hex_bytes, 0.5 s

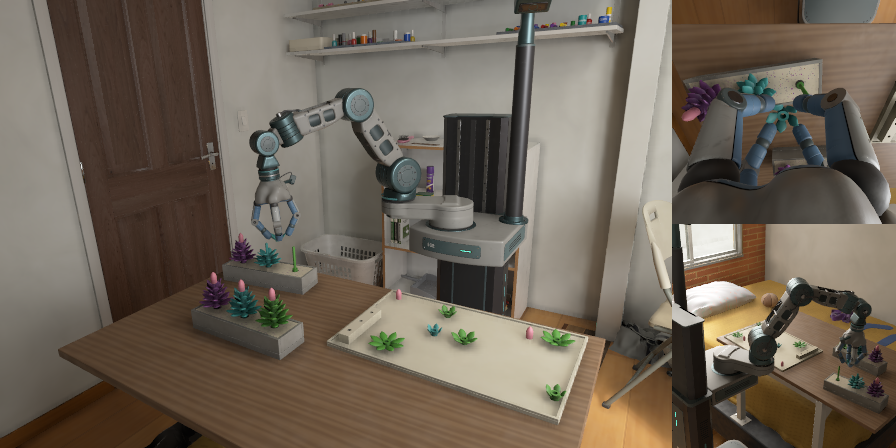R -189 430 1323, 7 100 1, 18 0 -98, 42, tips 0 -29 157, 30 0 158, 0 31 157, -28 0 157. Base. Camera 601, -1 30 95, 100 4 0

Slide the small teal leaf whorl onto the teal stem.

6726518597FA7EF77BD51800800800800800800800800800800800800800800800
